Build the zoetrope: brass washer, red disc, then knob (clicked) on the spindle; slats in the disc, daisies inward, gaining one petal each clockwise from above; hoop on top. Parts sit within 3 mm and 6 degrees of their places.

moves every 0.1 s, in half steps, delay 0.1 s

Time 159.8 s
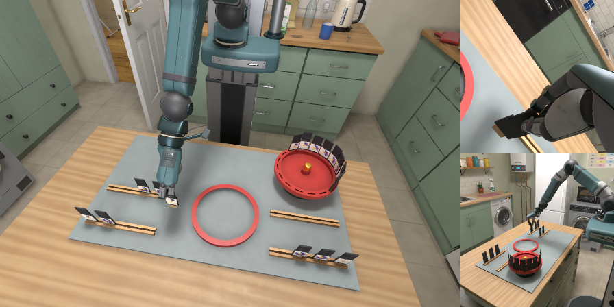C546 R467632339483599499496499400000t516540625i521555625m504553626e486509419

R596478559500484500500
R598478557500482500500
R598478557500482498500
R598478559500482498500
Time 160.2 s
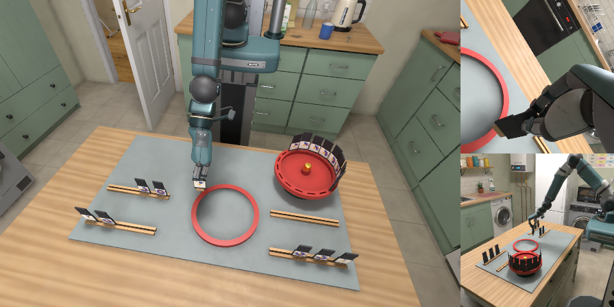C546 R486627352483598496508498400000t516540625i521555625m504553626e496499426

R598478559500480498500
R600478559500478500500
R600478559500478500500
R600478559500476498500
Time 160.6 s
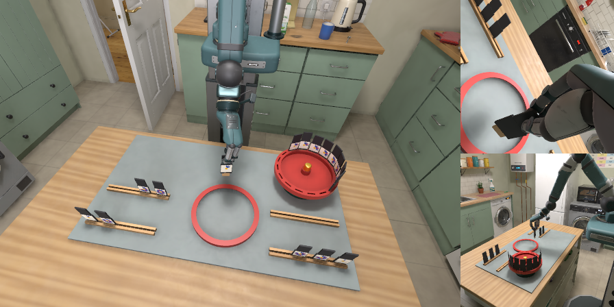C546 R506622364484598493522497402000t516540625i521555625m504553626e505491434

R600478559500476498500
R600478559500474498500
R600480559500474498500
R600480559500472498500
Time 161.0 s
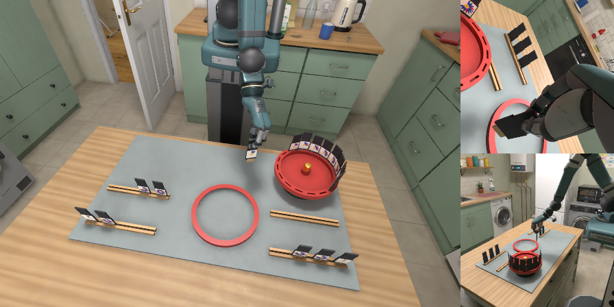C546 R526617376486598490539496408000t516540625i521555625m504553626e512486442

R602482559500472498500
R600486559500470498500t500512496
R590496553500474498500
R575508546500478498500
